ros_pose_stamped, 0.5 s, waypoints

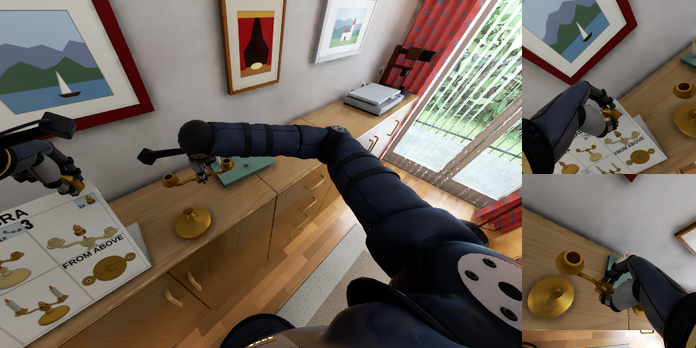R 561 12 199, 0 -1 -100, 100 2 0, 21, tips 15 27 124, 24 63 125, 7 63 125, -10 43 56, -22 42 51. L 510 258 315, 13 2 -99, -97 -20 -13, 19, tips 15 -28 124, 24 -62 125, 6 -62 125, -10 -43 56, -22 -41 51. Base. Camera 145 1 591, 64 -29 -71, -39 -92 3
right_pose: {position: {x: 0.5614, y: 0.0120, z: 0.1985}, orientation: {x: 0.701, y: 0.713, z: -0.003, w: 0.004}}
right_gripper: {position: 0.0207}
right_thumb: {thumb_x: 0.0153, thumb_y: 0.0273, thumb_z: 0.1244}
right_index: {index_x: 0.0242, index_y: 0.0627, index_z: 0.1253}
right_middle: {middle_x: 0.0071, middle_y: 0.0632, middle_z: 0.1254}
right_ring: {ring_x: -0.0098, ring_y: 0.0428, ring_z: 0.0562}
right_little: {little_x: -0.0217, little_y: 0.0416, little_z: 0.0513}
left_pose: {position: {x: 0.5100, y: 0.2577, z: 0.3152}, orientation: {x: -0.774, y: 0.630, z: -0.044, w: 0.047}}
left_gripper: {position: 0.0190}
left_thumb: {thumb_x: 0.0150, thumb_y: -0.0282, thumb_z: 0.1244}
left_index: {index_x: 0.0236, index_y: -0.0624, index_z: 0.1252}
left_middle: {middle_x: 0.0059, middle_y: -0.0619, middle_z: 0.1251}
left_ring: {ring_x: -0.0098, ring_y: -0.0430, ring_z: 0.0560}
left_little: {little_x: -0.0216, little_y: -0.0414, little_z: 0.0510}
base: {forward: 0.0000, left: 0.0000, turn_left: 0.000}

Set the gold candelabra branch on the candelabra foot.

right_pose: {position: {x: 0.5311, y: 0.0819, z: 0.1681}, orientation: {x: 0.622, y: 0.783, z: 0.009, w: 0.000}}
right_gripper: {position: 0.0066}
right_thumb: {thumb_x: 0.0173, thumb_y: 0.0474, thumb_z: 0.1184}
right_index: {index_x: 0.0219, index_y: 0.0519, index_z: 0.1221}
right_middle: {middle_x: 0.0063, middle_y: 0.0542, middle_z: 0.1215}
right_ring: {ring_x: -0.0099, ring_y: 0.0427, ring_z: 0.0559}
right_little: {little_x: -0.0211, little_y: 0.0410, little_z: 0.0517}
left_pose: {position: {x: 0.5074, y: 0.2537, z: 0.3166}, orientation: {x: -0.774, y: 0.630, z: -0.038, w: 0.049}}
left_gripper: {position: 0.0037}
left_thumb: {thumb_x: 0.0160, thumb_y: -0.0407, thumb_z: 0.1214}
left_index: {index_x: 0.0224, index_y: -0.0558, index_z: 0.1235}
left_middle: {middle_x: 0.0059, middle_y: -0.0569, middle_z: 0.1231}
left_ring: {ring_x: -0.0099, ring_y: -0.0431, ring_z: 0.0556}
left_little: {little_x: -0.0210, little_y: -0.0407, little_z: 0.0515}
base: {forward: 0.0002, left: 0.0000, turn_left: 0.000}
